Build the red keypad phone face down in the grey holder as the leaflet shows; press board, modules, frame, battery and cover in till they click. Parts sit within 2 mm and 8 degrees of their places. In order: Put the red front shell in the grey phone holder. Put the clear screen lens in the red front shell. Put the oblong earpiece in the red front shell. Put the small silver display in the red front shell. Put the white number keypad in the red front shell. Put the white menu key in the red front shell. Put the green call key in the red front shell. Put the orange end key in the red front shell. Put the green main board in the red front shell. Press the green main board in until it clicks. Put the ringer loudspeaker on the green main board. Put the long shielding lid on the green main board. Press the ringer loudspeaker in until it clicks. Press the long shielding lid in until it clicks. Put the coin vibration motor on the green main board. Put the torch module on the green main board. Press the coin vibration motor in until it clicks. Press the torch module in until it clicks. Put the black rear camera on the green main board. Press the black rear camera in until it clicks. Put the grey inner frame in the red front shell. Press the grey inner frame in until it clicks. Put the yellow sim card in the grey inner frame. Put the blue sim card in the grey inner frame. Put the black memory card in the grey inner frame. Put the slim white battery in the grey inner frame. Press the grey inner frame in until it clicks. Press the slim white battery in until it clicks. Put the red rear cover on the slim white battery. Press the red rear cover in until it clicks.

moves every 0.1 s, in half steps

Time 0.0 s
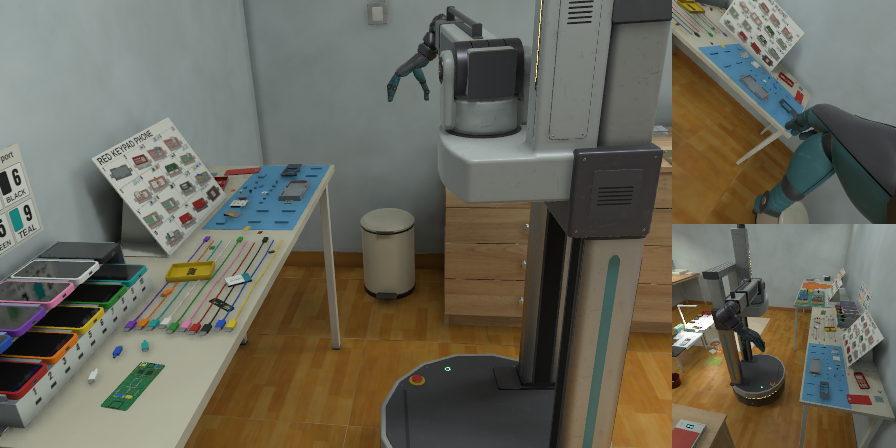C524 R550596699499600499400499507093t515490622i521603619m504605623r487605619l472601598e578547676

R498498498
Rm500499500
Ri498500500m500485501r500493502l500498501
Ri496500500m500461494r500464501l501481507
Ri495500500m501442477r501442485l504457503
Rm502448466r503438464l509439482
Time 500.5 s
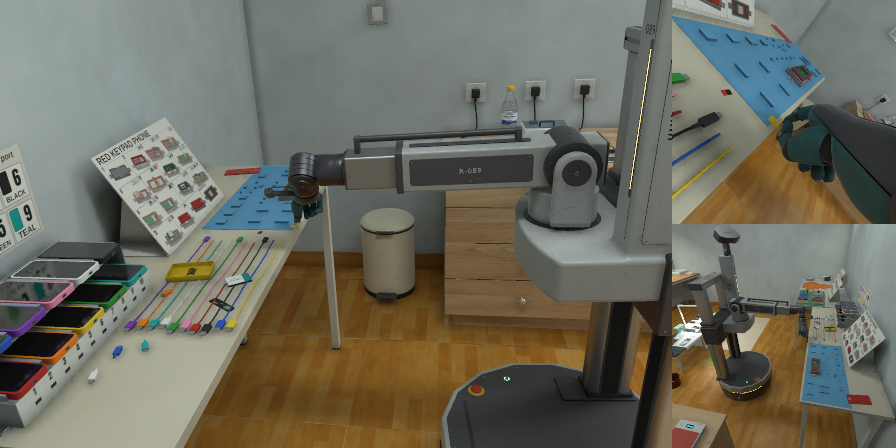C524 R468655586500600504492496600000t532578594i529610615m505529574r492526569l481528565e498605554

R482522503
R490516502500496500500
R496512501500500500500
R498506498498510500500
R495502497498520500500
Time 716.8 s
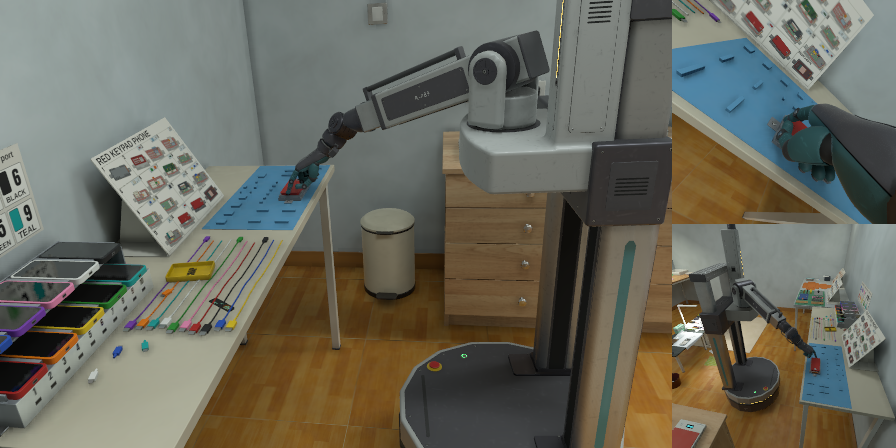C524 R469652652497600501402497518000t533578595i530610616m505529574r492526568l481529564e516594635

R499500504
Ri499500500
hold
R498496498500500500500i498499501
R498486498
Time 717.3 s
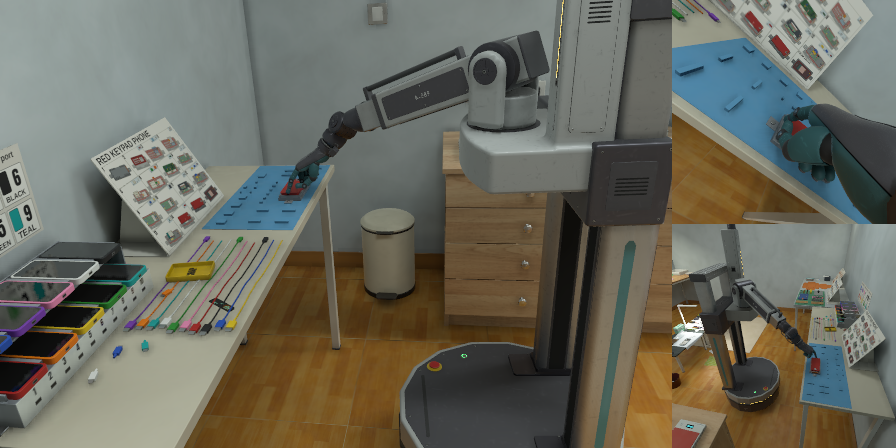C524 R469652652497600501402497518000t533578595i529611616m505529574r492526568l481529564e516594635

R495476505
R476476535
R456480567500500498500i501500500
R443484584
R442486589500500498500
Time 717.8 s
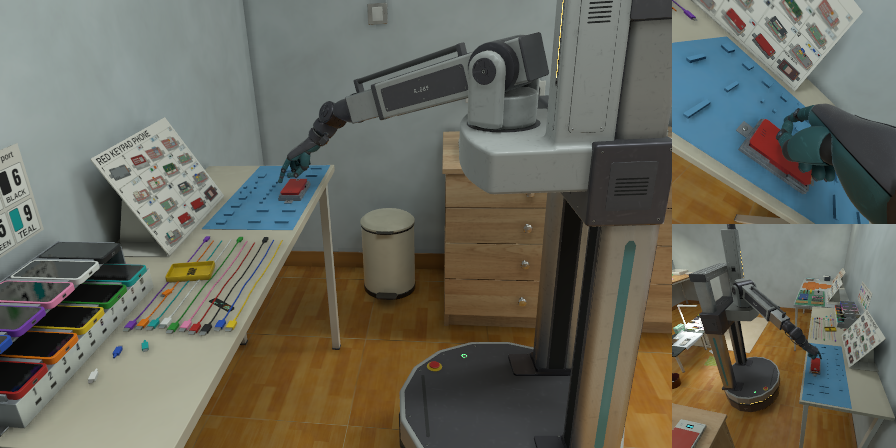C524 R461646665498600500402498517000t533578595i529610616m505529574r492526568l481529564e507590647

R442486589500500498500
R446488582500500498500
R457490565502500498500
R470494546
R484496523
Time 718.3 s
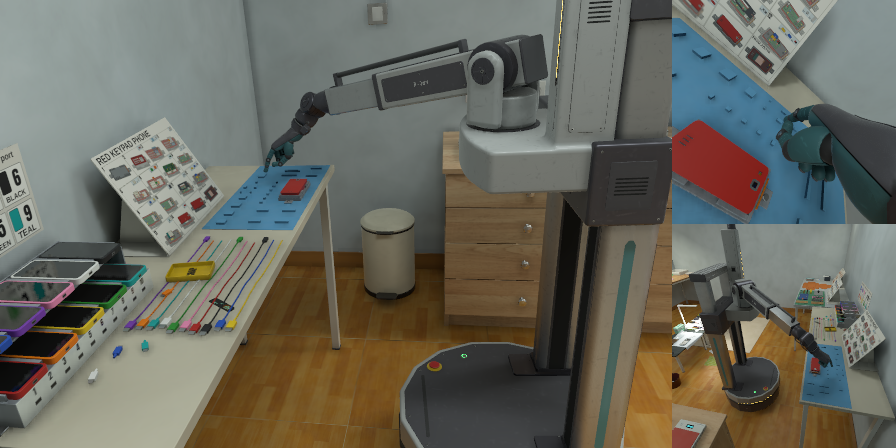C524 R448643684500600500401500517000t533578595i529610616m505529574r492526568l481529564e493587666

hold
hold
hold
hold
Rt500493507i498499500m500501501
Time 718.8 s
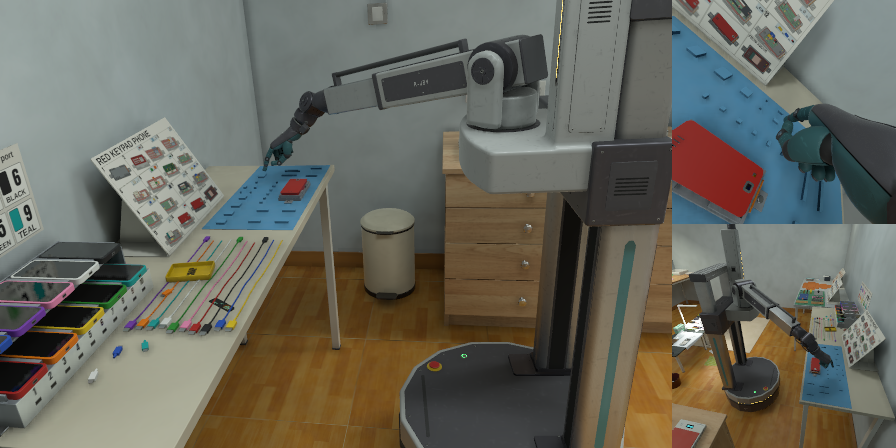C524 R448643685500600500401500517000t533578595i529610616m505529574r492526568l481529564e493587667

Rt497472521i493497501m501502504r500501502l501500501
Rt492444529i491495502m501505509l501501502
Rt488430522i490495502r500503506l501502504
Rt488439509i494496502m500504507r499505509
Rt489463500i495498501m500504506
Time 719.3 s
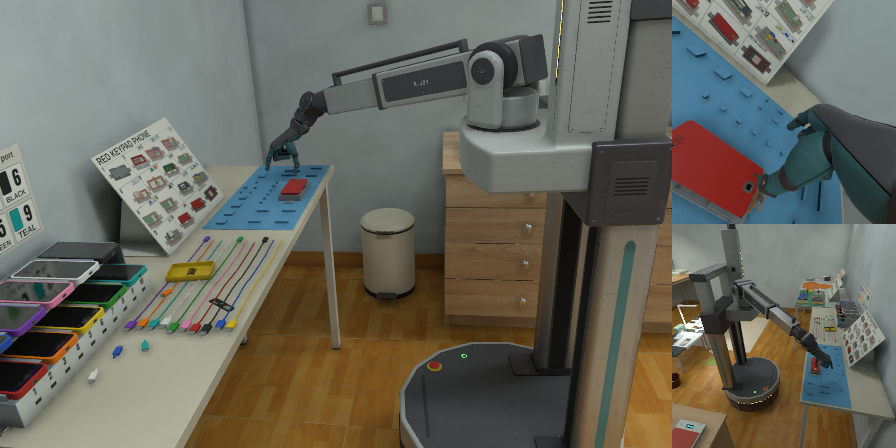C524 R448643685500600500401500517051t521503625i517604618m506534584r491530576l481531568e493587667

Rt493480497m500503504l501501502
Rr500501501l501502503
R504502497t499497499i500498501
R523508481t499503500i500495502
R542512465500502500500t500508500i500492503
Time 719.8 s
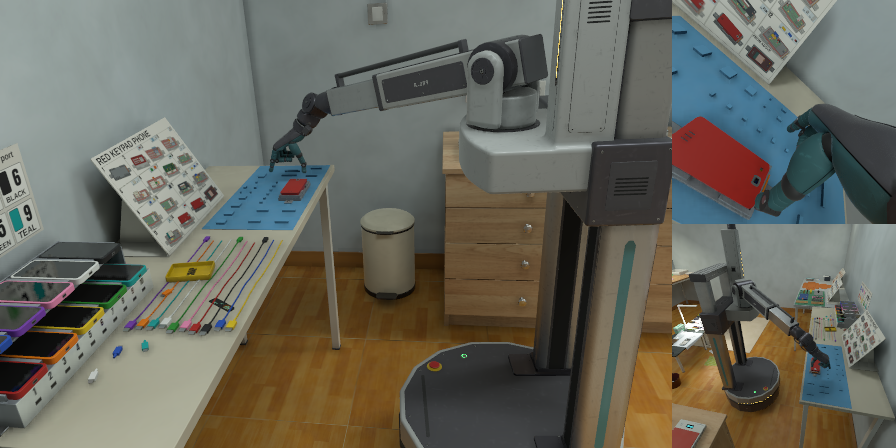C524 R451644682500600500402500517061t515493622i515601619m506536587r491532578l482532570e495588665

R546512463t500510500i500491503
R539512468t500510499i500491501
R521508484t500509495i500490494
Rt500511488i500492492
Rt500509488
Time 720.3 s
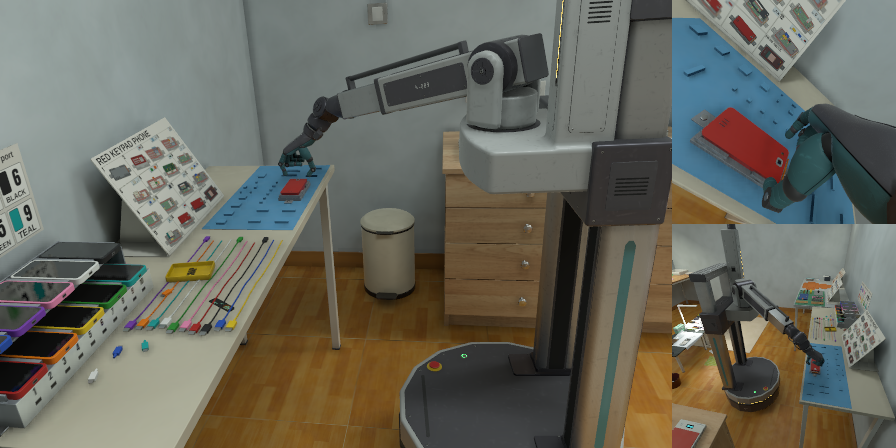C524 R458646677500600500402500518036t515510615i515586615m506536587r491532578l482532570e503590659

R498500498t500502496i500496493
Rt500501497
Rt500503499i500496500m500499499r500499498l501500500
R498502498t500501497i500499499m500499500r500500499
R495514483500500498500m500500501
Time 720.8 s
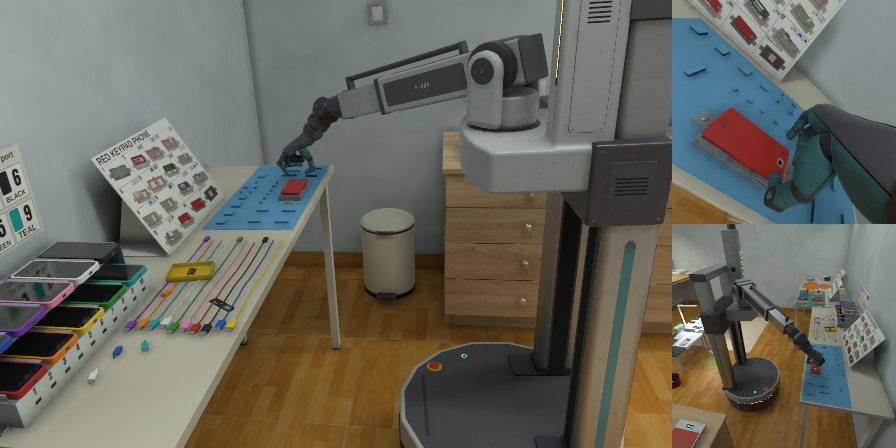C524 R458646677500600500402500518030t515514610i515581611m506536586r491532578l482532570e503590658

R492526469499500496500i500501498m500501501l500500501
R492526471
R496522480500500498500
R496518491
R498516498
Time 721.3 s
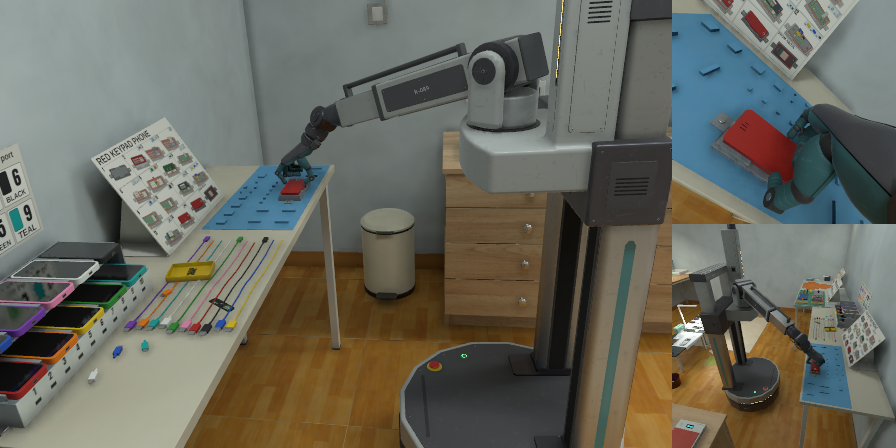C524 R457653671502600500402502518032t516513609i515582610m506537587r491532578l482532570e501594654

R498510500
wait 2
Rt501504497
Rt501506497
hold
Rt499501500i500497500
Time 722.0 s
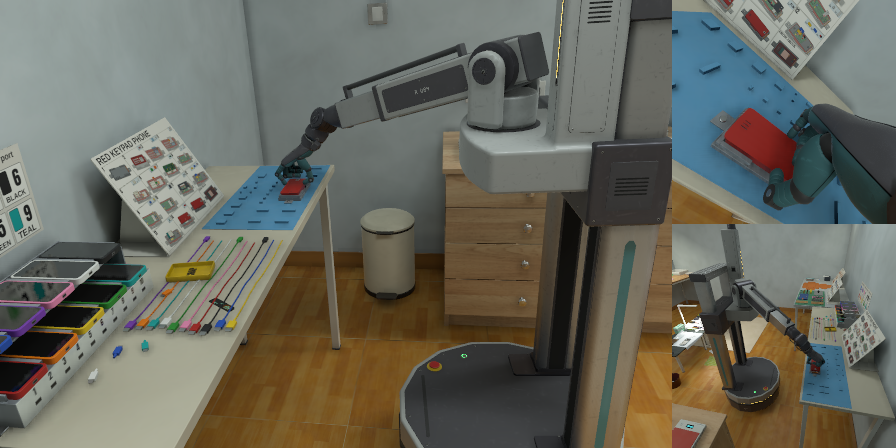C524 R457653671502600500402502518029t516517607i515584610m506537587r491532578l482532570e501595654

Rt500502500i501493499m500499497r500499498l501500499
Rt500503500i501492499m500498496r500499496l502499496
Rt500504499m500498496
Rt500506499m500498496r500499496l502499496
Ri500493499m500498496r500499496l502499496
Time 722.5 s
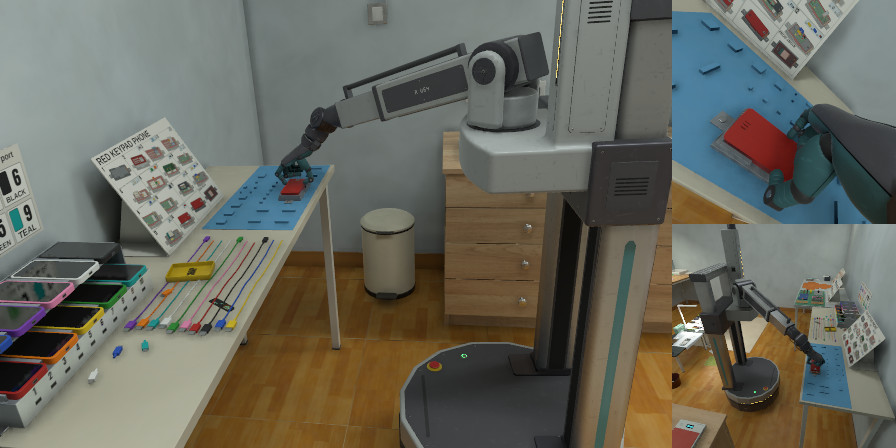C524 R457653671502600500402502518027t516516607i516581609m506535583r491531575l483531566e501595654

Rm500498496r500499496l501500496
Rm500499496r500499496l501500496
Ri501494499m500499496r500499496l501500497
R500502500m501499496r500499496l501500497
R500500500m501499496r500499496l500500497
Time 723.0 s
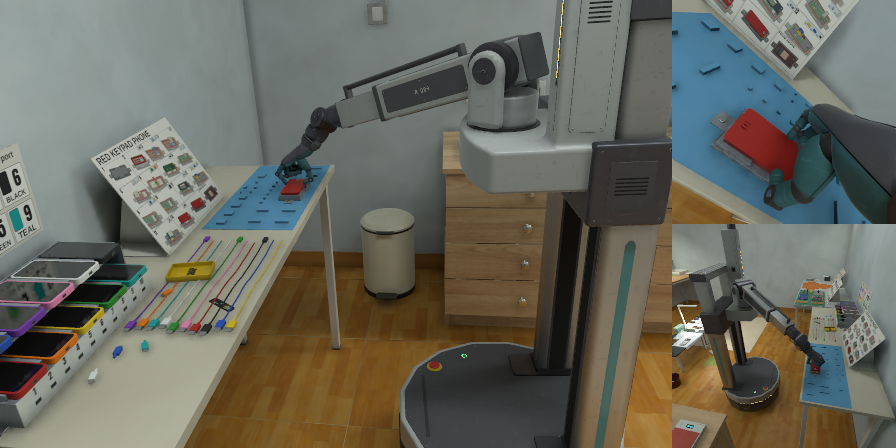C524 R457653671501600500402501518025t516516607i516579609m507532577r492529570l484530560e501595654

Rm500499496r500499496
R498498500m500500496r500500496l500501498
hold
R498500502m500500497r500500497
R498502502
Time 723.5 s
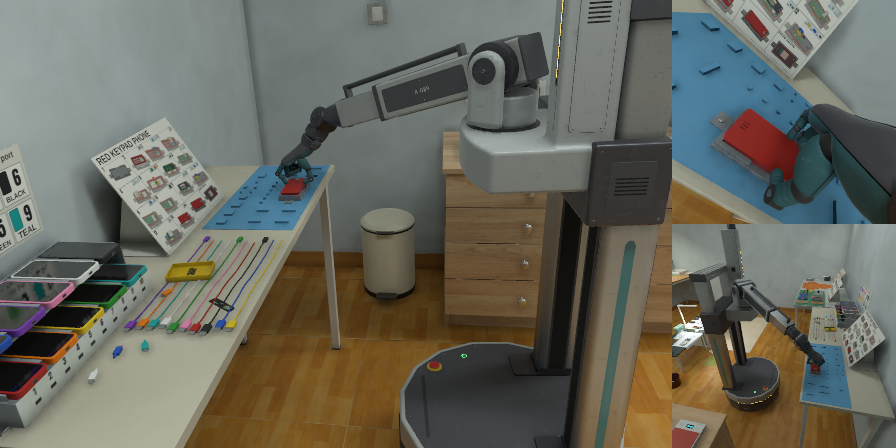C524 R457653671502600500402502518025t516516607i516580609m507532571r492529566l483531557e501595654

R498502502
R498502500
R498504500
hold
R498504500
hold
R500504498
hold
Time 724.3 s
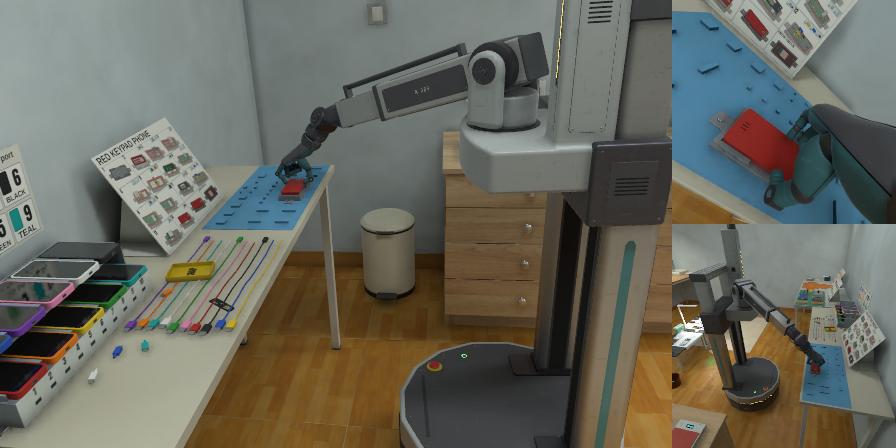C524 R457653672501600500402501518025t516516607i516580608m507532570r492528565l483531557e501595654

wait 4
Rt500503499i500498499
Rt501500500i500501500r500500499
Rt500499500i500501501r500500501
R498502500t500498501i500501503r499500500
Rt499497502i500502504r500500499
Rt499497502i500503504r500500499
Rt499498502i499504504
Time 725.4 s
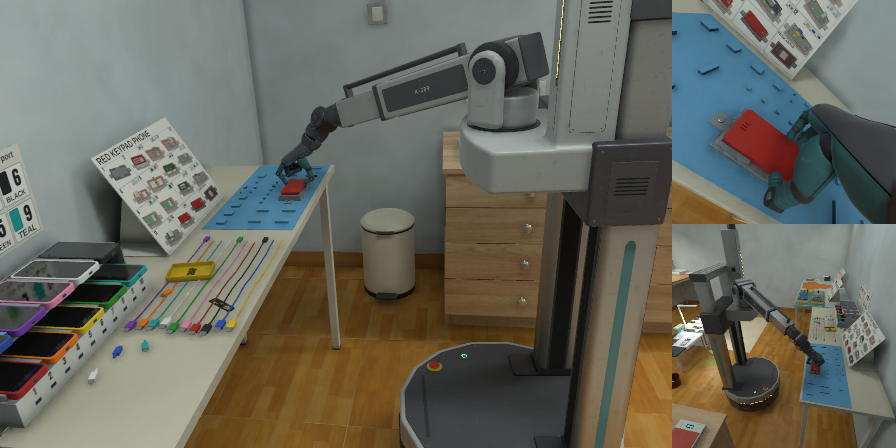C524 R457652671501600500402501518027t515513609i516580611m507532570r492528565l483531557e501595654

hold
Ri500505503
hold
Ri500506502
hold
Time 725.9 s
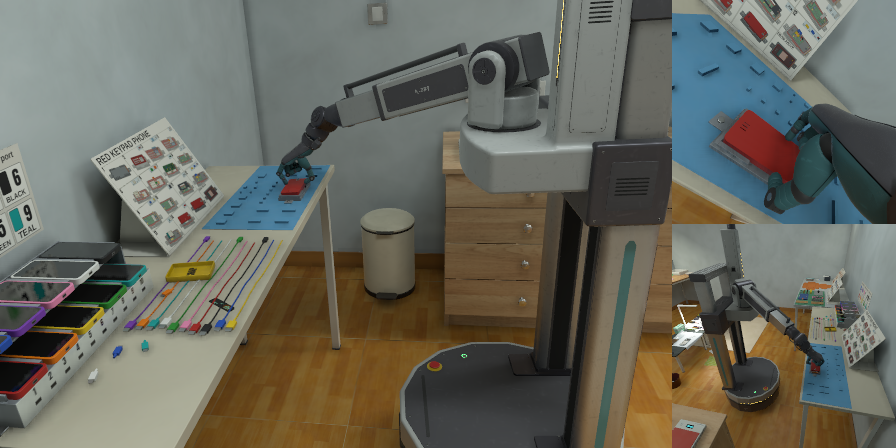C524 R457652671501600500402501518028t515513610i516580613m507532570r492528565l483531557e502595654

Ri499507501
R498506500t500501498i499505498m499505517r499503513l499501514
R499494504t501505496i500500493
R500480510i501496492
R503476516500500500500t502505497i502491494
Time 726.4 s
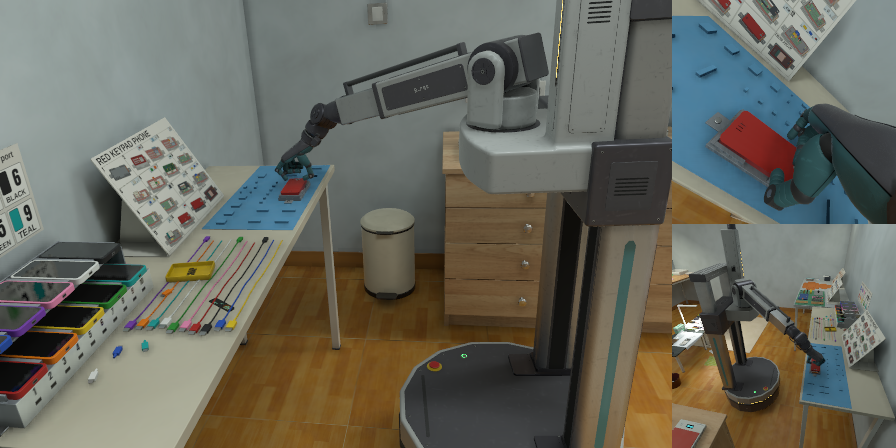C524 R457649673501600500402501518025t516517607i516579606m506536587r491531578l482532570e502593655

R503480518500500502500t501505498i501496498m500500501
R502490512t501504498i501497499r500500499
Rt500502500i500498500
Rt500503500i500494499m500499497r500499496l501500498
Rt500501500i500499500m501500500r500500499l500501501
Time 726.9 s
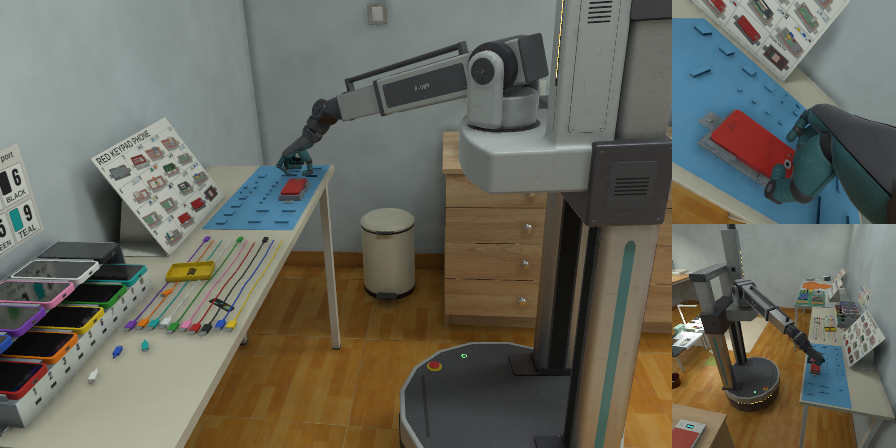C524 R458648675501600500402501518017t517522605i517572605m506536585r491531577l482532569e503591657

R494500503t500504499i500497499m500500499r500499498l501500500
R481496516t500500499i500501500m500501502r500500501l500501502
R463492529i500501500
R448490538
R441488544l500500501
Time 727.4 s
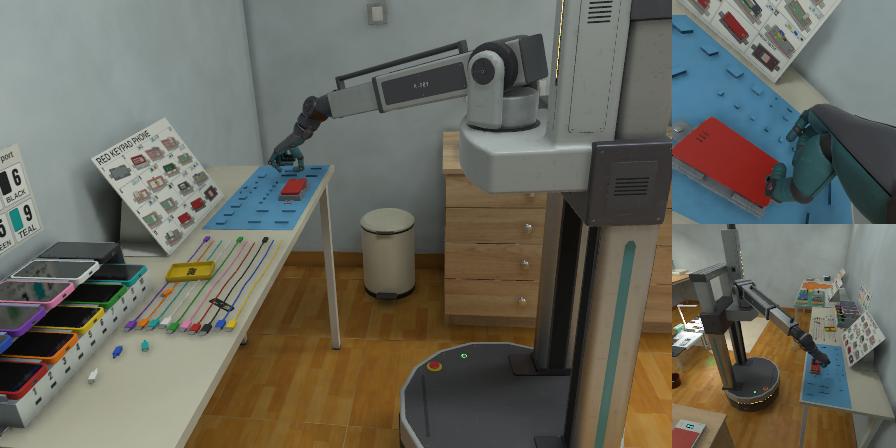C524 R449646682501600500402501518017t517523604i517573605m506536587r491531579l482533570e496590663

R454492535500500502500
R468494524
R484496511
R494498503
hold
hold
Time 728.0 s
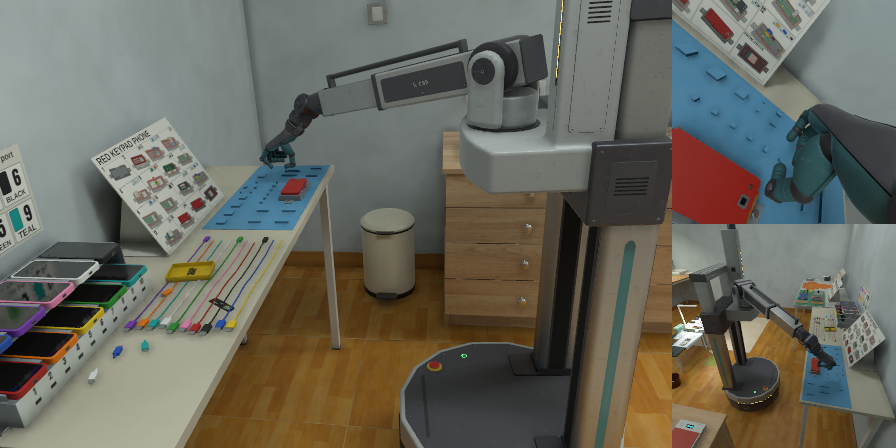C524 R444644686500600500402500518017t516523604i517573605m506536587r491531579l481532570e489589668

R524512485499500492500
R545522471497500486500
R549524468499500484500
R540522474499500486500
R524520485499500492500
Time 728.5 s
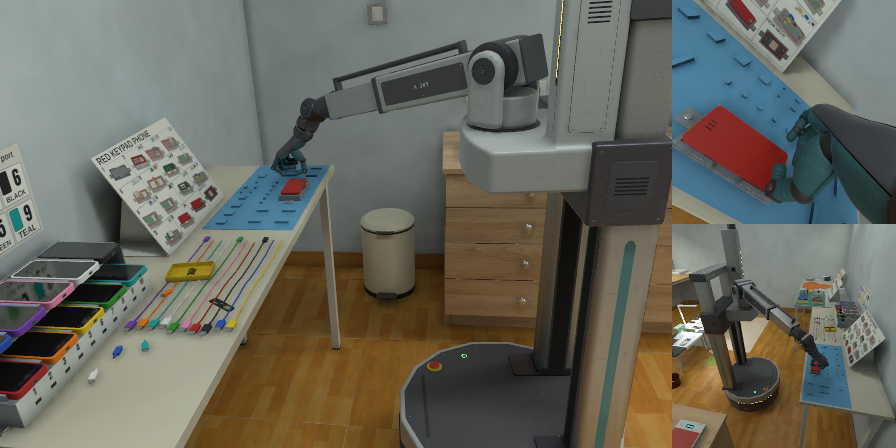C524 R454650680511599499402511518017t517523604i517573605m506536587r491531579l481532570e494590663

R511518494499500496500
R504516499
R500512500
R500506500
R502502498
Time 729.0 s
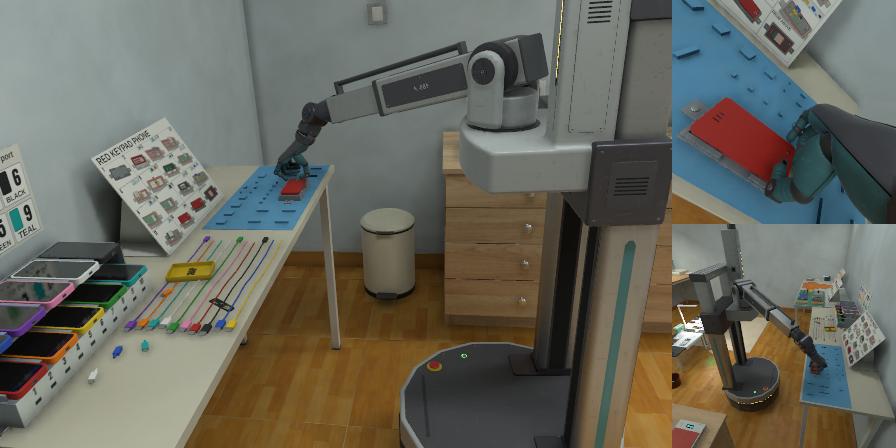C524 R456653680512599498402512518017t516523604i517573605m506536587r491531579l481532570e495593663

R504500497
R504500499
hold
R502500500
R504500497
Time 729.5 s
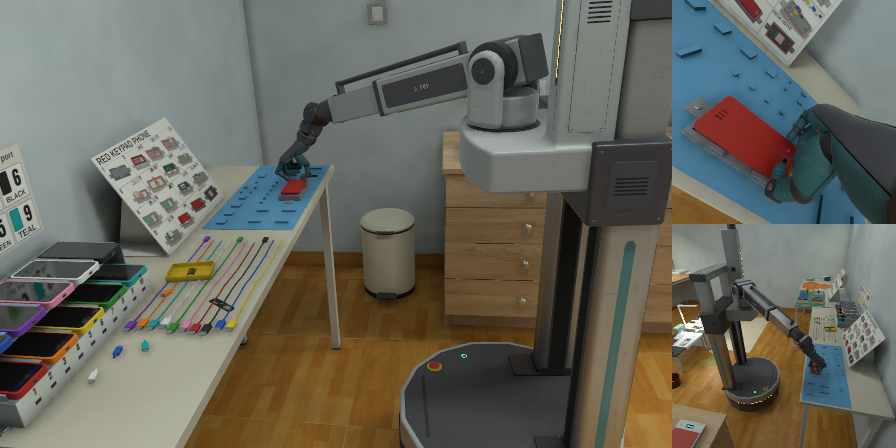C524 R457653679512599498402512518017t517523604i517573605m506536587r491531579l481532570e496593662

hold
R498500500
R494496499
R498482490501500506500
R505472483502500512500
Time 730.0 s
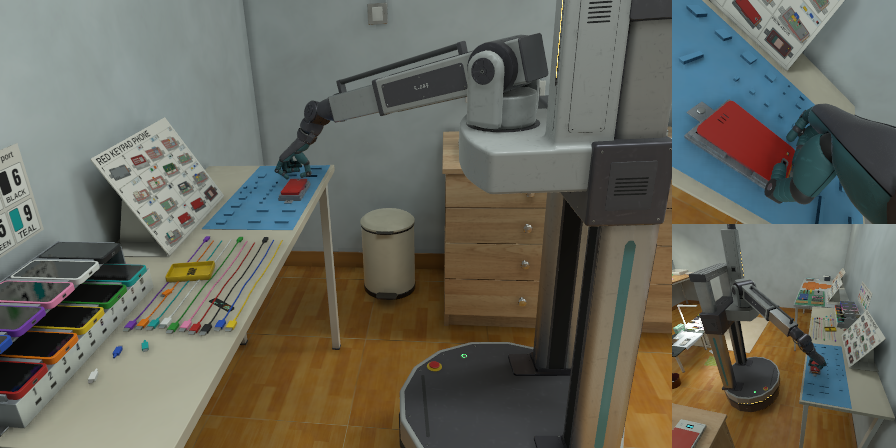C524 R457650678509600499402509518018t517523604i517573605m506536587r491531579l481532570e497592661

R508476480503500516500
R507486482503500516500
R504494489
hold
hold
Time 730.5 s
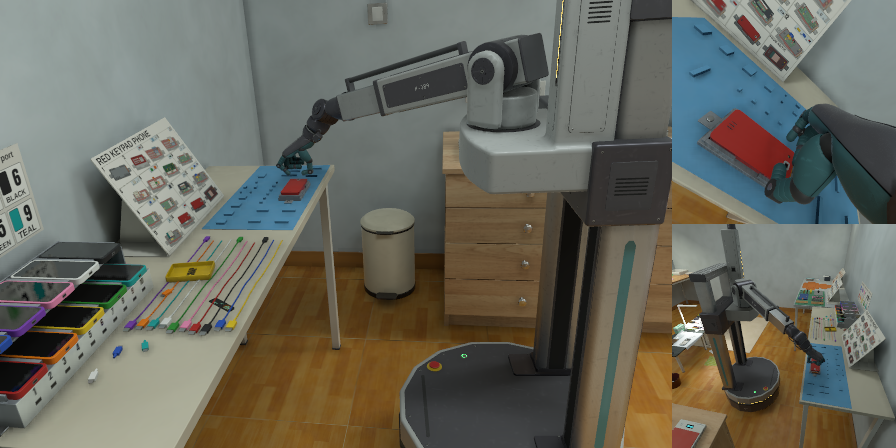C524 R458647675500600501402500518018t517523604i517573605m506536587r491531579l481532570e503591657

R480498514498500500500
R459494530
R446490539
R443488541
R454490535
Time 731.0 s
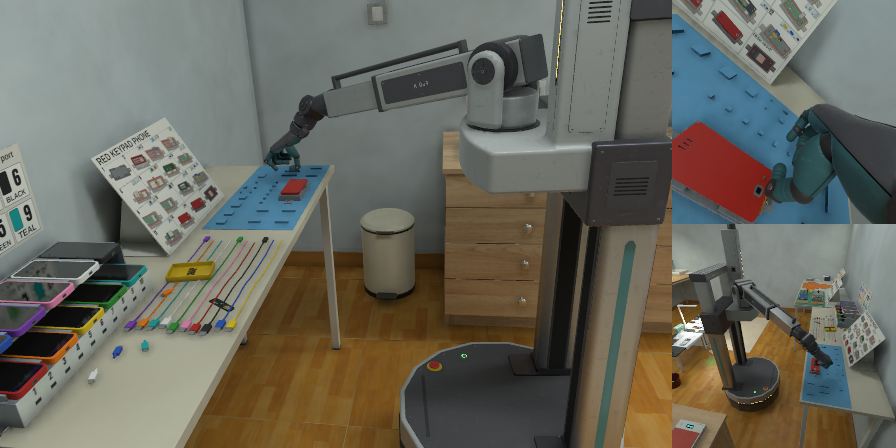C524 R446645684500600500402501518018t517523604i517573605m506536587r491531579l481532570e493589665

R468494524500500502500
R484496511
hold
hold
hold
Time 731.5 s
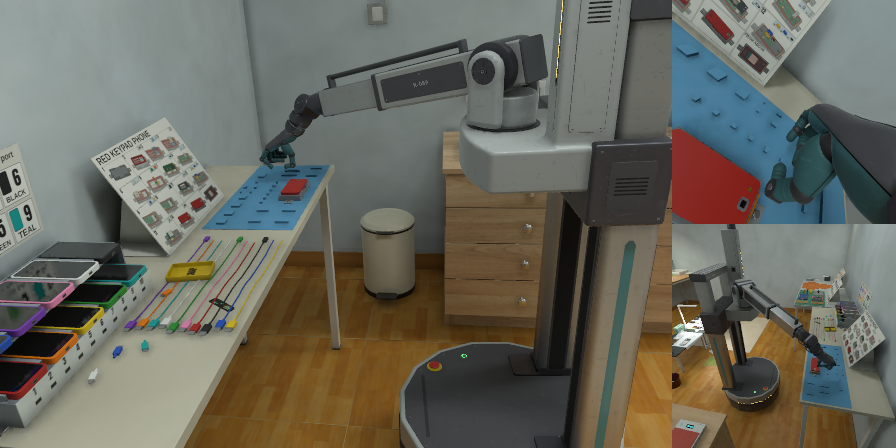C524 R444645686500600500402500518018t517523604i517573605m506536587r491531579l481532570e489589668

R513504481
R527506462
R539508448
R544510441
R542510441500498498500
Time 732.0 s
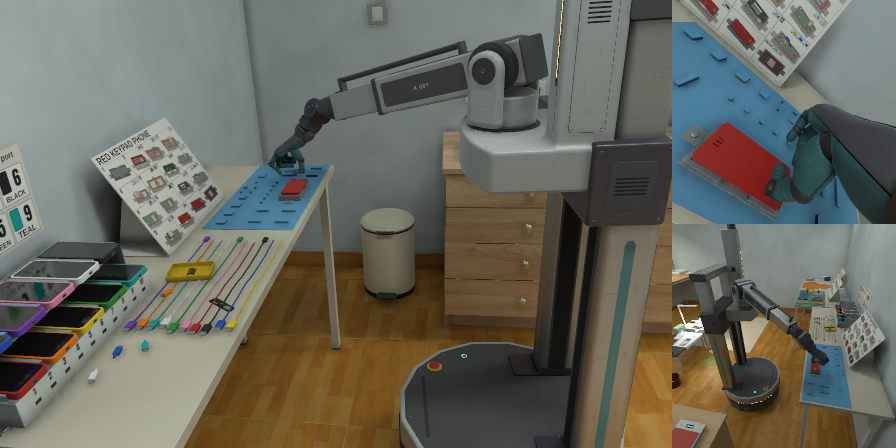C524 R453647674499600500402499518018t517523604i517573605m506536587r491531579l481532570e497590658

R535512450
R521520470500500498500
R508524488
R500516498
hold
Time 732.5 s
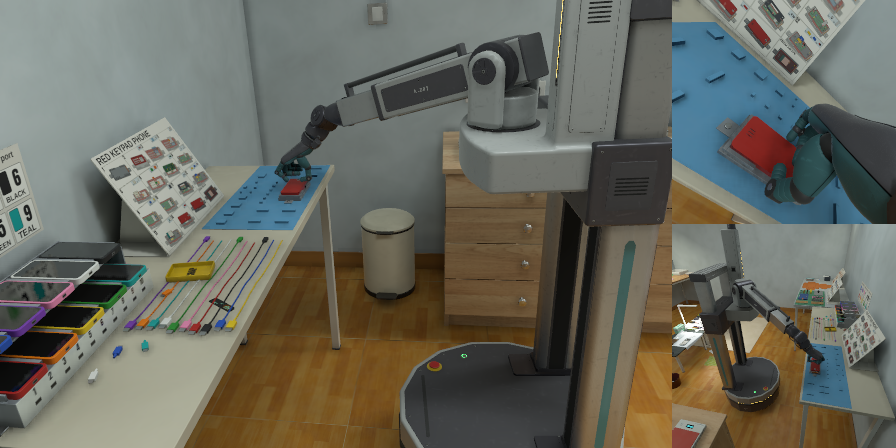C524 R457651669500600500402500517018t517523604i517573605m506536587r491531579l481532570e502593651

hold
hold
R500510500
R500518500
R498518500
R498516500
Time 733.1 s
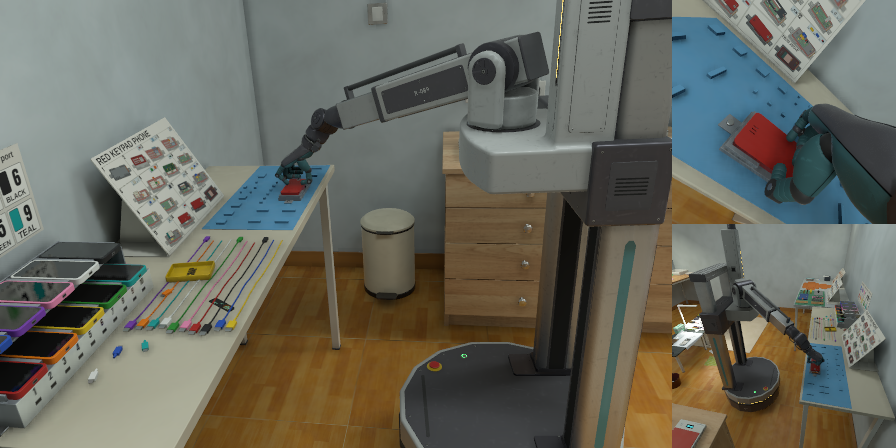C524 R457653669500600500402500517017t517523604i517573605m506536587r491531579l481532570e502596651

R498516500
R500520500
R500522500i499501502
R500526500
R500526500t501499501
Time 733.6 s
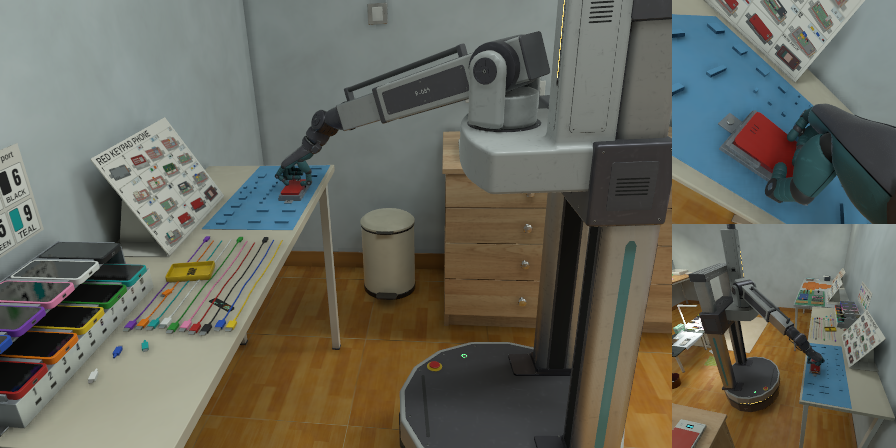C524 R457654669500600500402500518017t516523604i517573603m506536587r491531579l481532570e502597652

Rt501498501i499500503
R498528500i499500504
R500530500
hold
R500532500i499501504
Rt502498501i499501505
hold
R500530500
R502524500t502498501i499502505
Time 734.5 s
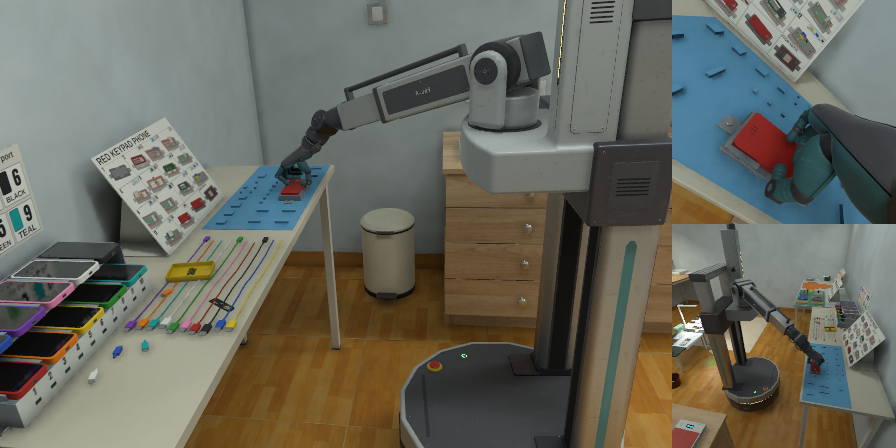C524 R457654669499600500402499518017t516522604i517572604m506536587r491531579l481532570e502597652

R502514500
R502506500i499503505
R502498500
R502490500t499501499i499504503
R500484500
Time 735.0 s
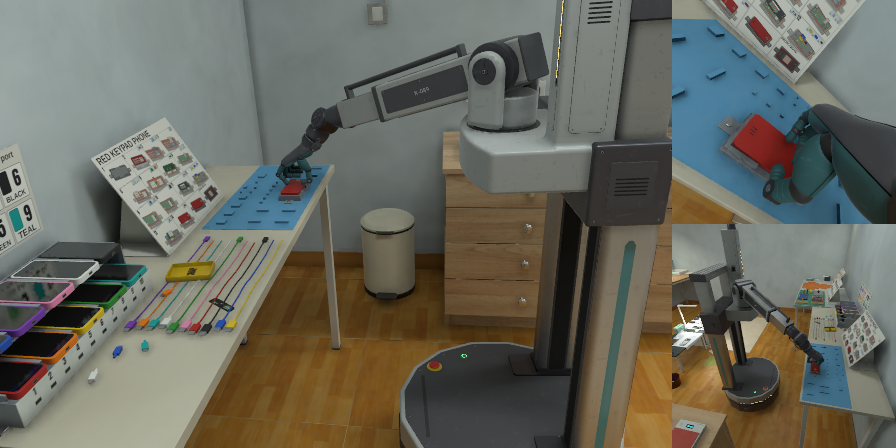C524 R457652669500600500402500517019t518521605i516575609m506536587r491531579l481532570e502595651

R498488500i500503499
Ri500500498
Ri501498496
hold
hold
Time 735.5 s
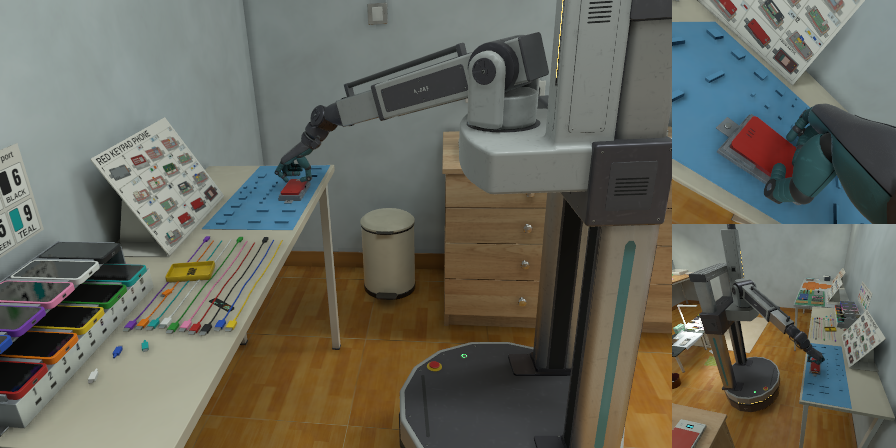C524 R457651669500600500402500517018t517522604i517574605m506536587r491531579l481532570e502593651

R492488510
R481472526
R462470548
R446482567
R446490569
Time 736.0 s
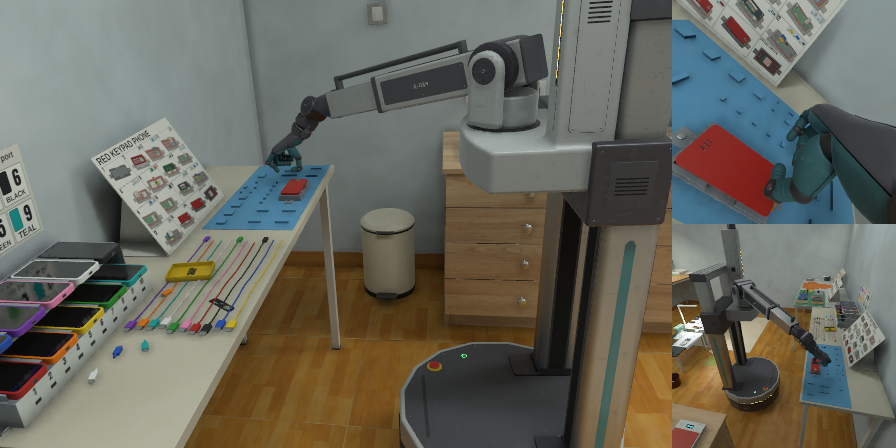C524 R448645681501600500402501517018t517522604i517574605m506536587r491531579l481532570e494589661

R461494552
R477496531
R490498512
hold
hold
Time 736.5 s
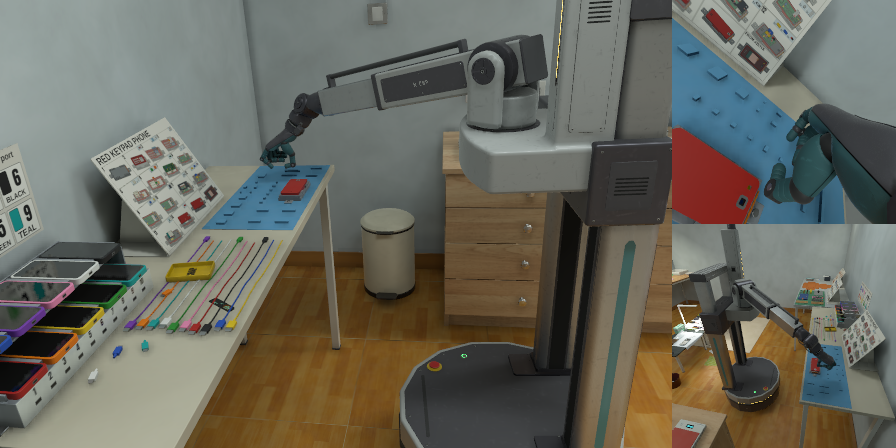C524 R444644686500600500402500517018t517522604i517574605m506536587r491531579l481532570e489589668

R521484484t499498501i499502500
R543466469t499495502i499505500
R560452460t498491505i498508505
R569448456500500500500t499489509i499510510
R571446456t499489512i499511514
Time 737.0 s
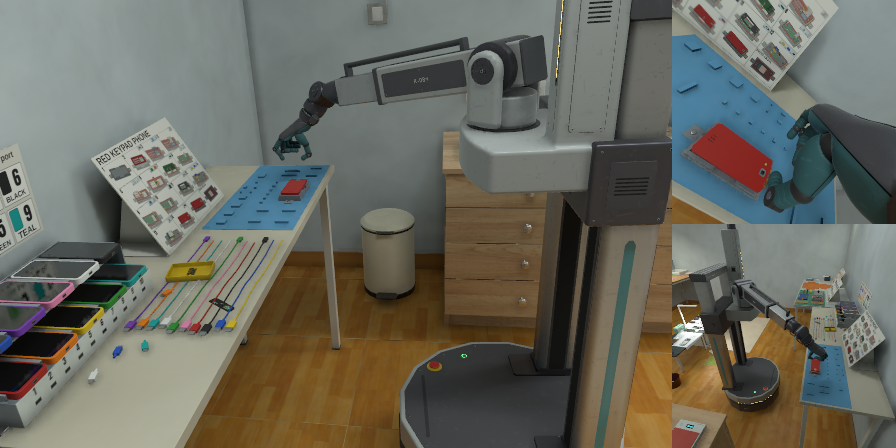C524 R458633677500600500402500517033t515512612i515584612m506536587r491531579l481532570e501580660

R565450457t500489512i500508512
R551462466t500489508i500508506
R534472477t502490504i500510500
R516486489t502489501i501511497
Rt502490500i501510497
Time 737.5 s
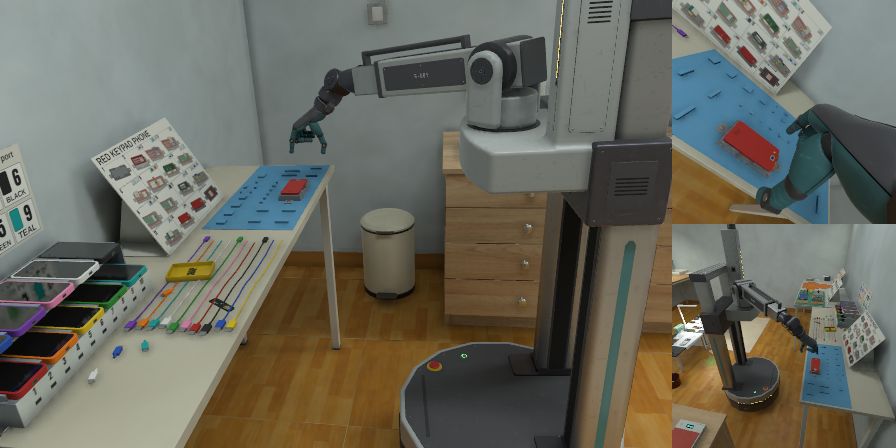C524 R469625671500600500402500517058t517495622i515599619m506536587r491531579l481532570e514572651

Rt499493500
R498502500500500500500t498496500
hold
hold
hold
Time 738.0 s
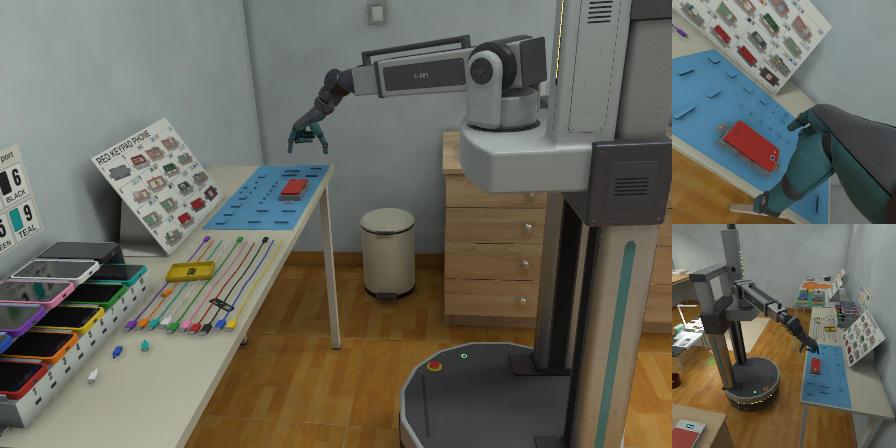C524 R469625671500600500402500517065t515490622i516603618m506536587r491531579l481532570e514572651

hold
hold
hold
hold
hold
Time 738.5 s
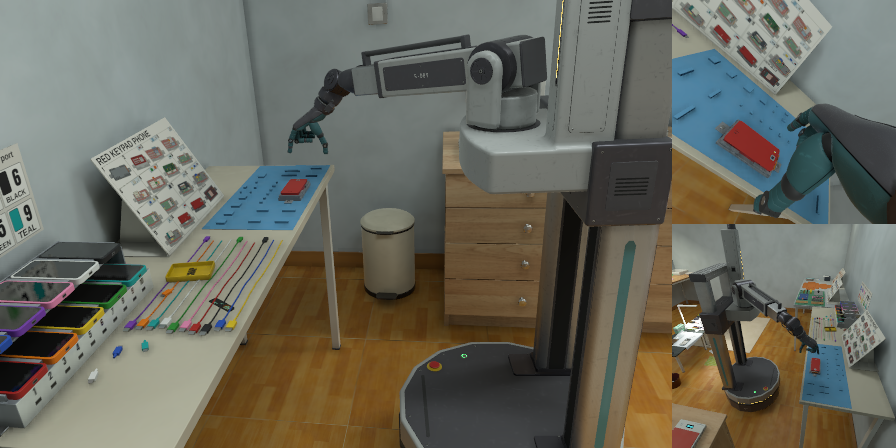C524 R469625671500600500402500517065t515490622i516603618m506536587r491531579l481532570e514572651

done
